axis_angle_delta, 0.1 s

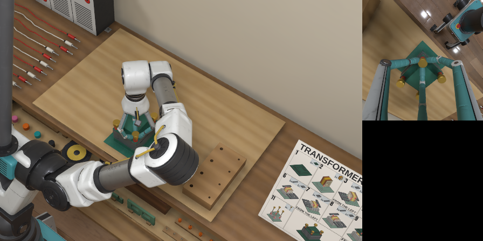R 423 -186 924, 0 0 -100, -26 97 0, 19, tips 0 -16 198, 14 9 199, -14 7 199. Base. Camera -334 -824 2343, 51 31 -80, 60 -80 6

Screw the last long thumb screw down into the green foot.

position: 0.0 0.0 0.0; rotation: 0.02 0.03 1.00 2.0; gripper: 0.6; thumb: 0.0 -0.1 0.0; index: 0.1 0.0 0.0; middle: 0.1 0.0 0.0
base: 0.0 0.0 0.0
